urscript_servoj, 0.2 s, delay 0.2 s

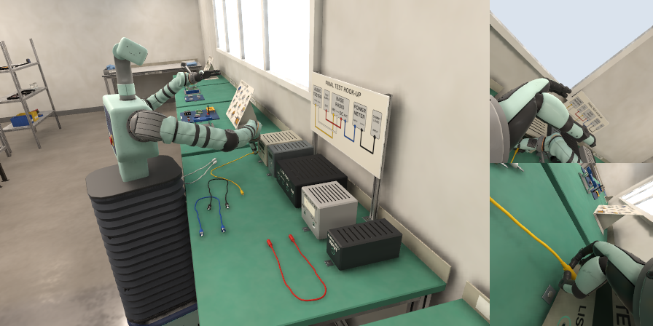R joints 69 21 -62 56 92 -53 -26, 602 9 889, 22 -6 -97, 25 97 0, 2, tips 17 28 90, 16 47 91, 6 38 52. L joints 31 66 -1 117 121 -32 80, 467 196 1312, -2 -98 18, -100 2 3, 81, tips 13 10 103, 18 -89 104, 3 -89 105. Torso joints 294. Base. Camera -135 -1375 1553, 40 82 -42, 88 -46 -7
servoj([1.2028, 0.3690, -1.0772, 0.9806, 1.6116, -0.9309, -0.4506]) # right
rq_move(249) # right
set_thumb([0.017, 0.028, 0.090]) # right
set_index([0.016, 0.047, 0.091]) # right
set_middle([0.006, 0.038, 0.052]) # right
servoj([0.5494, 1.1586, -0.0149, 2.0440, 2.1105, -0.5621, 1.4050]) # left
rq_move(0) # left
set_thumb([0.013, 0.010, 0.103]) # left
set_index([0.018, -0.089, 0.104]) # left
set_middle([0.003, -0.089, 0.105]) # left
set_torso([0.294])
set_base([0.000, 0.000, 0.0000])

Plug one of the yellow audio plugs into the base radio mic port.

servoj([1.2022, 0.3616, -1.0695, 0.9534, 1.6245, -0.9317, -0.4789]) # right
rq_move(255) # right
set_thumb([0.017, 0.045, 0.081]) # right
set_index([0.019, 0.031, 0.080]) # right
set_middle([0.006, 0.038, 0.053]) # right
servoj([0.5520, 1.1576, -0.0179, 2.0419, 2.1096, -0.5623, 1.4047]) # left
set_base([0.000, 0.000, -0.0004])
